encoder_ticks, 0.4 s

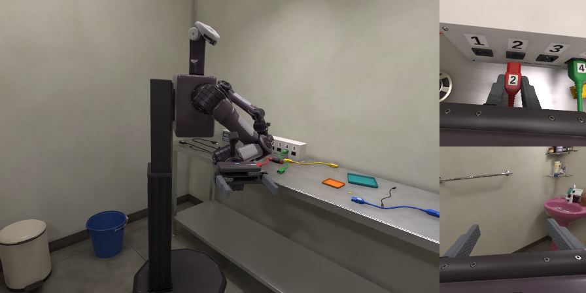R joints 52 -4 124 134 -40 -36 153, 82 -688 257, 2 -100 -7, -100 -2 2, 110. L joints 97 46 -125 88 -48 -30 -19, 625 349 61, 52 31 -79, 52 -85 1, 25. Torso joints 773. Base. Camera -138 -1198 506, 25 93 -26, 97 -24 6
2635,2001,3455,3567,1596,1643,3794,110,3156,2571,623,3051,1498,1709,1834,25,773,0,0,2048

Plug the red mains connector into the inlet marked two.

2635,2002,3455,3567,1596,1644,3794,110,3155,2567,626,3045,1493,1710,1840,0,773,0,0,2048
